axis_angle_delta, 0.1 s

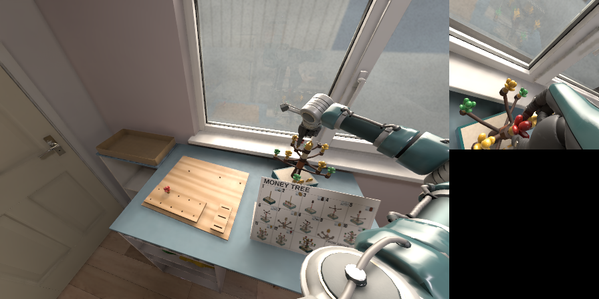R 422 -609 1219, 1 0 -100, 41 -91 1, 11, tips 15 29 124, 15 65 125, 7 45 63, -10 43 56, -22 42 51. Base. Head -30 40. Camera 125 -50 1619, 66 -38 -64, -50 -87 0

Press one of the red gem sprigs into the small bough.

position: 0.0 0.0 -0.1; gripper: 0.0; thumb: 0.0 0.7 -0.1; index: 0.1 -0.7 -0.1; middle: 0.0 0.0 0.0; ring: 0.0 0.0 0.0; little: 0.0 0.0 0.0
base: 0.0 0.0 0.0
